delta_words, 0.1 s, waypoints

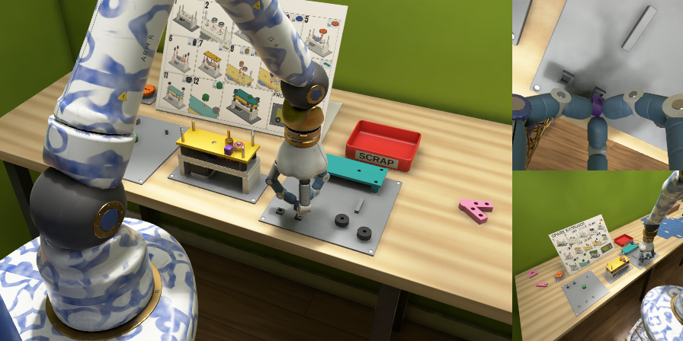R 70 662 743, 0 100 1, 91 0 -42, 11, tips 0 -14 132, 12 6 132, -11 6 132. Base. Camera 694, -1 62 79, 100 1 0

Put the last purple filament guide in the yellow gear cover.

R left 32 up 49 away 35 tipaway 0 close 11t500506496i490495493m509495494 B500500500
